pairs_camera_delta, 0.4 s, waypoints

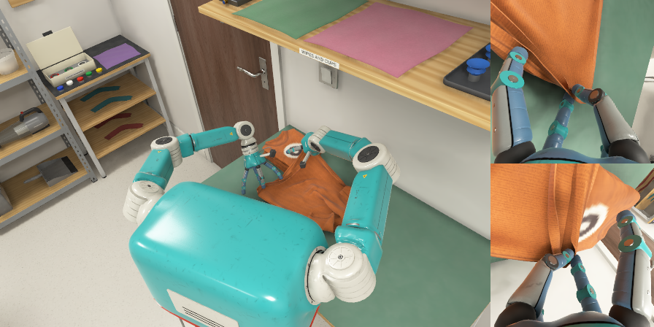R 234 -64 1479, -8 6 99, -28 -96 4, 0, tips 0 -7 126, 75 0 122, 0 5 127, -76 0 122. L 63 78 1460, 33 93 15, 22 8 -97, 0, tips 0 9 126, 75 0 121, 0 -4 127, -75 0 122. Base. Camera 1895, -14 -72 -68

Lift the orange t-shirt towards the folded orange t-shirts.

R: position x=+0 y=+1 z=+1 rotation rx=+0.2 ry=+0.2 rz=-0.1 thumb thumb_x=+0 thumb_y=+26 thumb_z=-19 index index_x=+0 index_y=+0 index_z=+0 middle middle_x=+0 middle_y=-39 middle_z=-28 ring ring_x=+0 ring_y=+0 ring_z=+0 | L: position x=+0 y=+1 z=+2 rotation rx=+0.1 ry=-0.1 rz=+0.0 thumb thumb_x=+0 thumb_y=-26 thumb_z=-18 index index_x=+0 index_y=+0 index_z=+0 middle middle_x=+0 middle_y=+36 middle_z=-27 ring ring_x=+0 ring_y=+0 ring_z=-1 | base forward=+0 left=+0 turn_left=+0.0
